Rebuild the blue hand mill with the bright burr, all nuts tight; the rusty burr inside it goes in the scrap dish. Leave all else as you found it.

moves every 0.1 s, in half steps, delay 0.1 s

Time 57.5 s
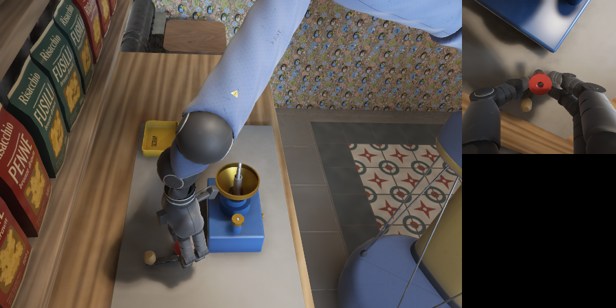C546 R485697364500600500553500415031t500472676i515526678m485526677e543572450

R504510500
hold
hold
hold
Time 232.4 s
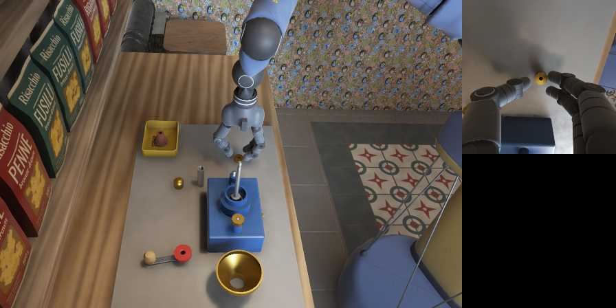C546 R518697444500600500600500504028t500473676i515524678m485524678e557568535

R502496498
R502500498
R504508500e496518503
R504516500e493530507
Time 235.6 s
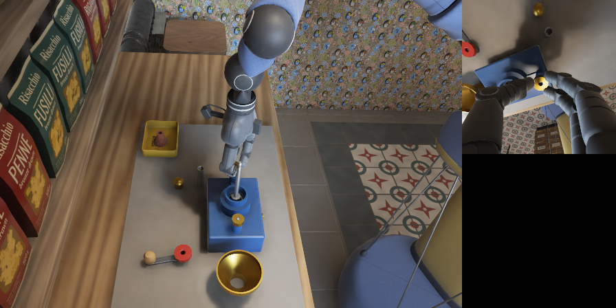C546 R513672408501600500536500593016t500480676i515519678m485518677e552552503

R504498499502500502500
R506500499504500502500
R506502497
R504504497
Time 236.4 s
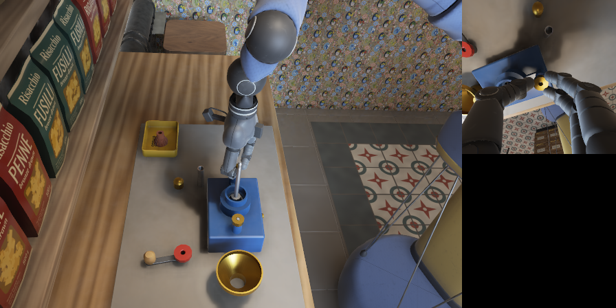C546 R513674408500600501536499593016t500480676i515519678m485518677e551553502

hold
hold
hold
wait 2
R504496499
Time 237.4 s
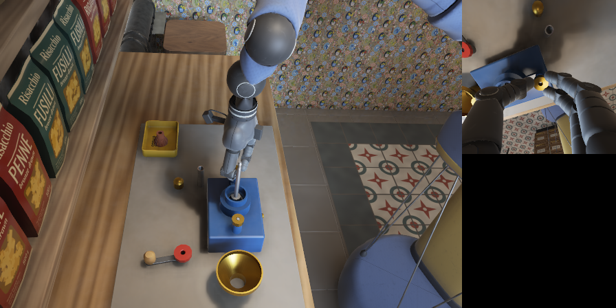C546 R513675408500600501536499593015t500480676i515519677m485518677e551553502

R502508500498540500500t500527487i500477490m500479491
R500502502498580500500t500523490i500480492m500483494e490528513
R500498502498600500500t500521491i500482493m500487495
R502498502498604500500t500520491i500483493e491528511
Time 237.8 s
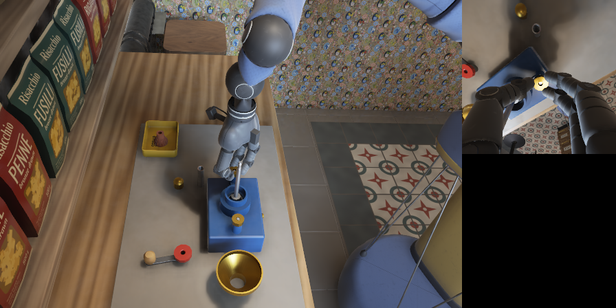C546 R513677408500600500567500574014t500481676i515518677m485517677e550556504

R502498502500602500500t500518492i500484494m500489496
R502498502500602500500t500517493i500485494
R502498502500600500500i500486494m500490496e493526509
R504498502500600500500i500486495m500490497
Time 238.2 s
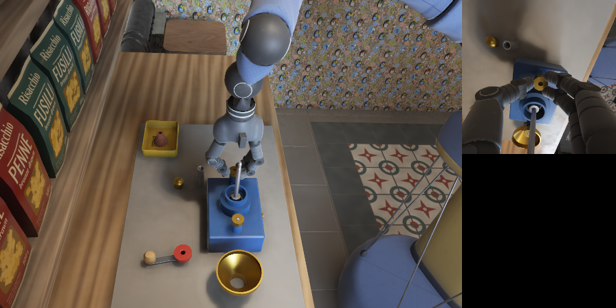C546 R513677408500600500600500509015t500480676i515518677m485517677e549561506

R504498502500598500500
R504498502500598500500t500517493e493522507
R506498503500598500500t500515494i500488495m500491497
R506498501500572500500t500507498i500494498m500496499e498508502
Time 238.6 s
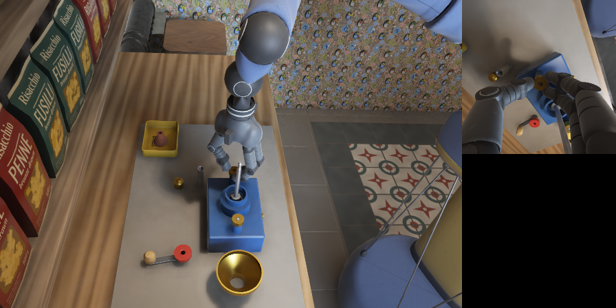C546 R513677409500600500582500442015t500480676i515518677m485517677e548565508

Rt500499500i500500499m500500499e502492496
R504498499502480500500t500498500i500502500m500501500e508470487
R504500499502436500500t500497500i500503500m500503500
R502498498502410500500t500497500i500503500m500504500e505476489
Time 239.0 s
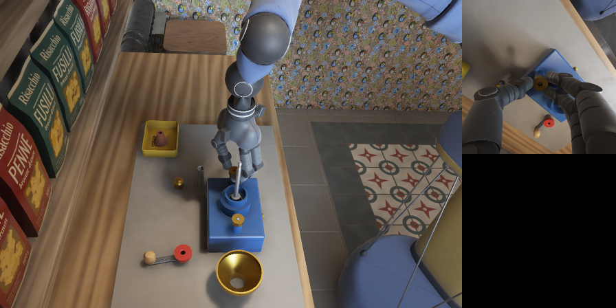C546 R513677409500600500580500440020t500477676i515521677m485520677e549562507

R502498498500400500500
R500496498500400500500e505478489
R502498496500404500500i500501500m500501500
R502498496500408500500t500499500i500502501m500502501
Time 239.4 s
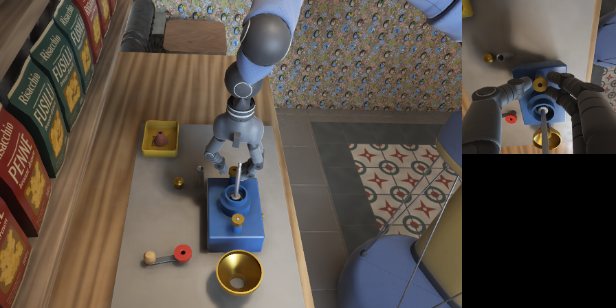C546 R513677409500600500600500498025t500475676i515523677m485522677e550558505

R502498496500406502500e500498496
R502496496500402502500t500499500
R504496497500398500500t500505500i500495500m500496500
R506496497502396500500t500505500m500495500
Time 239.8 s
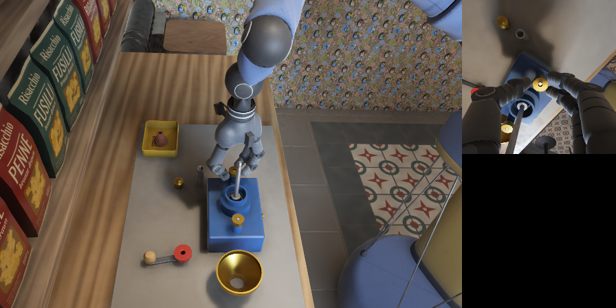C546 R513677408500600500572500569025t500475676i515523678m485523678e551554503

R504498499502406500500e506480485
R504498499500442500500t500504498i500497499m500497499
R504496499500488500500t500516493i500488495m500489495
R502498500500544500500t500523490i500483493m500483493
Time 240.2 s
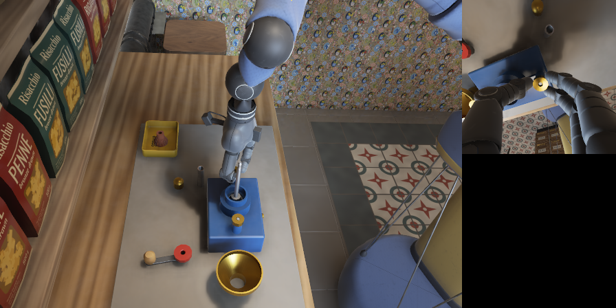C546 R513677408500600500537500593017t500479676i515519678m485518677e552551502

R500496500500584500500t500521491m500486495e491524511
R502496502498600502500t500524488i500481492m500483493
R502496502500604502500t500526487i500480491m500482492e490528513
R502496502500604500500i500480492m500482493
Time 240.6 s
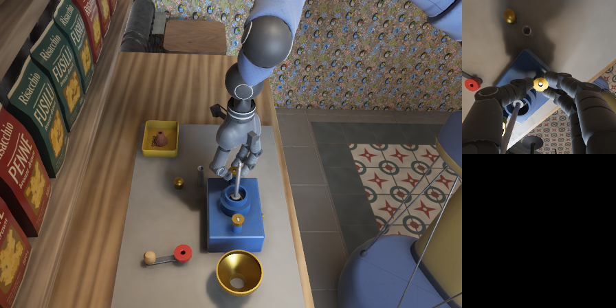C546 R513677408500600500586500551015t500480675i515518677m485517676e550556504

R502496502500604500500e491526507
R504496502500604500500
R504496502500602500500
R504496502500600500500e493522507
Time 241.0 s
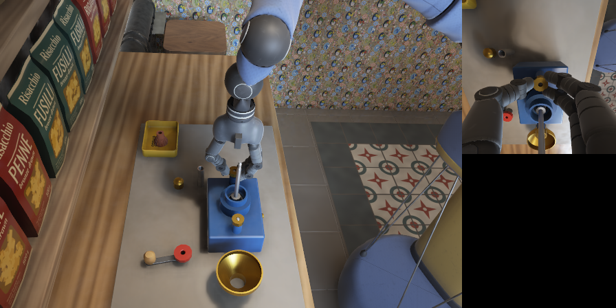C546 R513677409500600500598500479015t500480675i515518677m485517677e549561506

R506496503500600500500t500525488i500481492m500483493
R506496503500596500500t500520491i500485494m500486494
R506496501500564500500t500508497i500494498m500495498e498508502
R504496500500522500500t500499500i500501500m500501500e505482493
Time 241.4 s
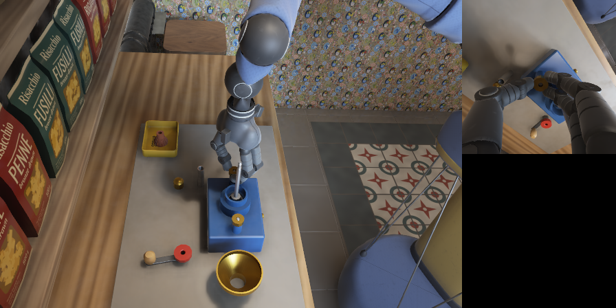C546 R513677409500600500567500426015t500480675i515518677m485518677e548564508

R504496499502468500500t500498500i500502500m500501500e510464485
R502496498502426500500t500497500i500503500m500502500
R502496498500406500500m500502500e505478489
R500498498500404500500
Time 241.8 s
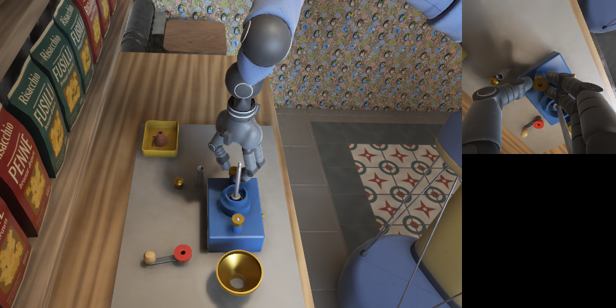C546 R513677409500600500591500459022t500476676i515521677m485521677e550558505

R502496496500406500500e501496494
R502496496500404500500
R502496496500400502500i500501500m500501500
R502496496500396502500m500502500e505480489
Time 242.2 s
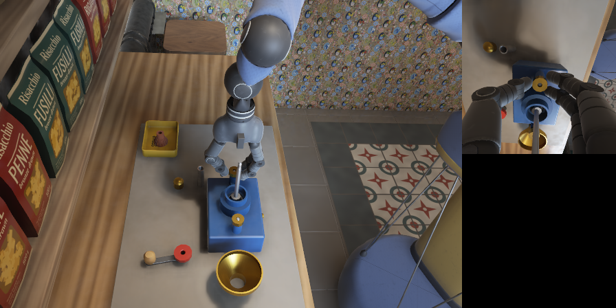C546 R513677409500600500598500518023t500476676i515522677m485521677e550556504

R504498497502396500500t500500501i500500501m500500501
R504496497502396500500t500503501i500497501m500497501
R504498497500396500500e508478487
R504498499500420500500t500504499i500496499m500497499
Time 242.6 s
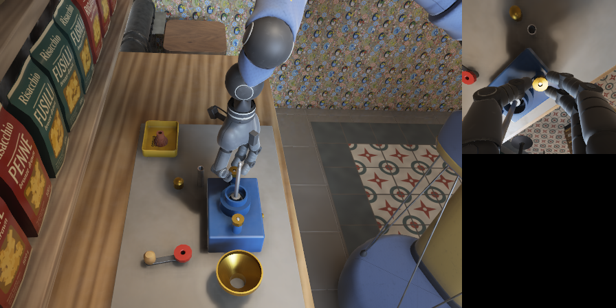C546 R513677408500600500551500586020t500478677i515521678m485520678e553550501

R504496500500460500500t500518493i500486495m500486495
R504496500500510500500t500529485i500477490m500477490e493522511
R502496500500560500500t500527486i500479491m500480491e486536518
R502496500500594500500t500523489i500483493m500483493
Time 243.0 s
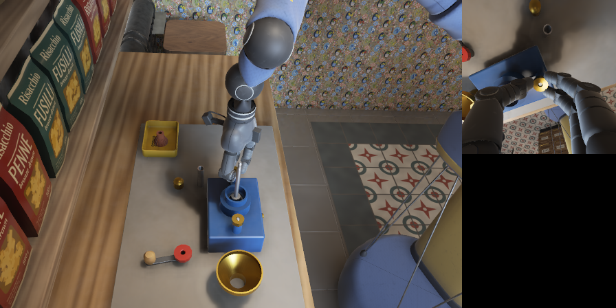C546 R513677408500600500552500586014t500481676i515517677m485518677e552551502

R502496500500606500500t500521491i500485495m500484494
R502494500500606502500t500520491i500486495m500485494e490530513
R504496500500606502500t500519492i500487495m500486495
R504496500500604500500t500518493i500488496e493526511
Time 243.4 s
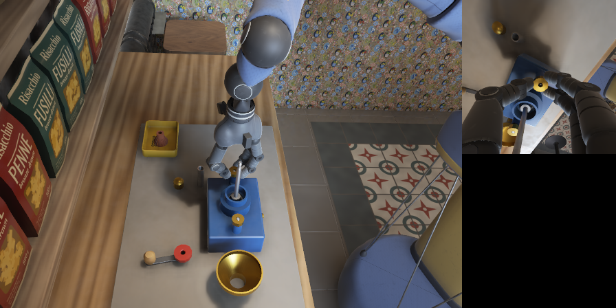C546 R513677408500600500593500536015t500480676i515518677m485518677e550556504

R504496502498602500500t500517493m500487496
R504496500500600500500i500489496m500488496e493524509
R504496500500600500500t500516494i500490497m500489496
R504496500500600500500t500514494i500492497m500490496
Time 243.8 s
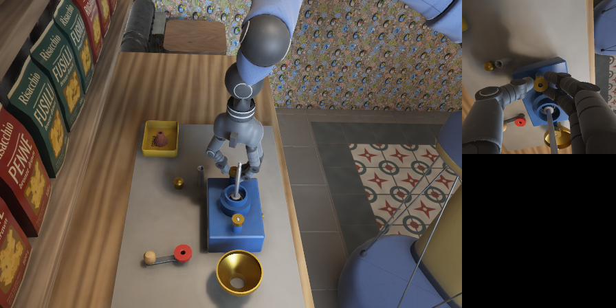C546 R513677409500600500590500456015t500480676i515518677m485518678e549562506

R504496500500584500500t500508497i500495498m500494498e495516507
R504496500500548500500t500502500i500499500m500499500e500498498
R504496499500502500500t500499500i500501500m500501500e503486494
R502496498500450500500t500498500i500502500m500502500e505482493
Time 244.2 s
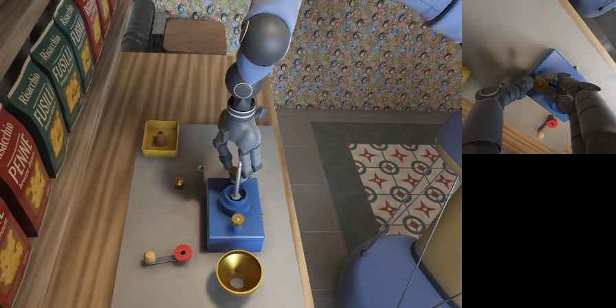C546 R513677409500600500566500425017t500479677i515519678m485519678e548563507

R500498498500416500500t500497499i500503499m500503499
R500498498502402500500t500497500i500503500m500503500
R500496496502400502500t500498500m500503500e503484488
R502496496500400502500i500503500
